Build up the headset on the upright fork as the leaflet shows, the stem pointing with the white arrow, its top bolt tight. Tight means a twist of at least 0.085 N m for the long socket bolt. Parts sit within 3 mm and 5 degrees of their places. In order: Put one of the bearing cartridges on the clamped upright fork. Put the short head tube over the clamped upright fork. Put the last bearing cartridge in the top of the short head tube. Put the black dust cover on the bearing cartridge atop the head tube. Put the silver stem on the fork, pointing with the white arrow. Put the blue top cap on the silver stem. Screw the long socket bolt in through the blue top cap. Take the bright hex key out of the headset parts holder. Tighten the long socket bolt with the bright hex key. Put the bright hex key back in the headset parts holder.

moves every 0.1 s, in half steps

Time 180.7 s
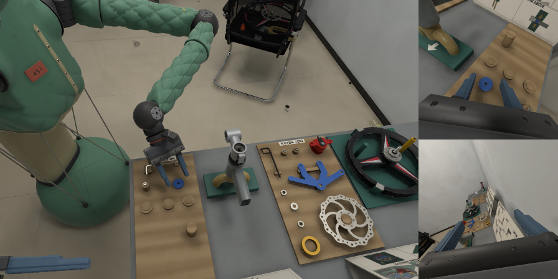C553 R472581254597523510507516401110e426523366 L485684348540569440417500445054e502642500

L502514499
L502516499
L502516499
L500512500
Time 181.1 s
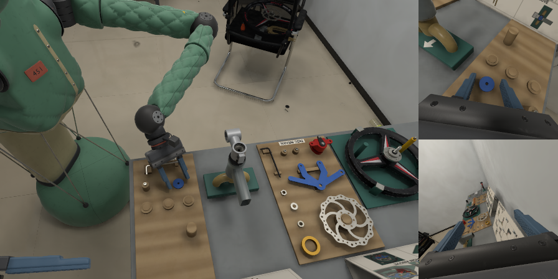C553 R472581254597523510507516401110e426523366 L486688348540569440417500445054e502645500

L500506500
hold
hold
L497498504500500500460
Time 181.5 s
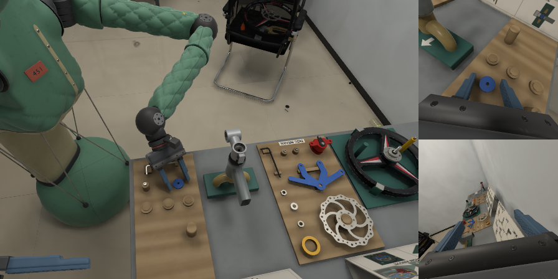C553 R472581254597523510507516401110e426523366 L486689347540569440417500445054e501646500

L497498504500500500460
L498496501500500500460
L498496501500500500465
hold
hold
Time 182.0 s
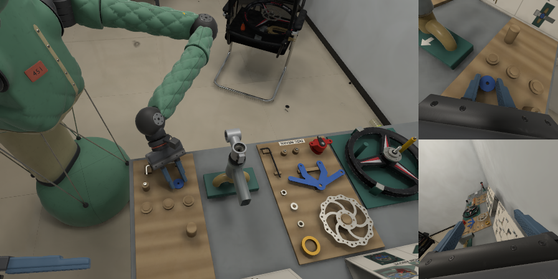C553 R472581254597523510507516401110e426523366 L486690347540570440417500445034e501646500

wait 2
L499490503
L499480503
L498466501e504484503
L498456501e504472500
